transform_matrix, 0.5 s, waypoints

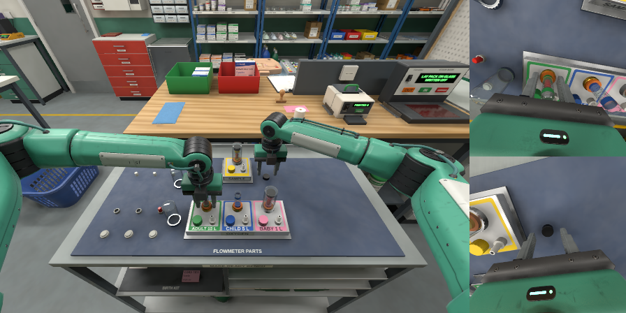R 647 -126 44, -2 0 -100, -1 -100 0, 52. L 487 92 64, 1 0 -100, -1 -100 0, 40. Base. Head 0 41. Camera 140 0 570, 75 0 -66, 0 -100 0
right matrix: 1.000 -0.009 -0.015 0.647 -0.009 -1.000 -0.002 -0.126 -0.015 0.002 -1.000 0.044; gripper: 0.052
left matrix: 1.000 -0.007 0.010 0.487 -0.007 -1.000 0.002 0.092 0.010 -0.002 -1.000 0.064; gripper: 0.040
base: 0.000 0.000 0.000
head: 0.001 0.717

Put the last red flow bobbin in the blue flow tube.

right matrix: 1.000 -0.009 -0.015 0.647 -0.009 -1.000 -0.002 -0.126 -0.015 0.003 -1.000 0.044
left matrix: 1.000 -0.007 0.011 0.488 -0.007 -1.000 0.002 0.092 0.011 -0.002 -1.000 0.076; gripper: 0.046
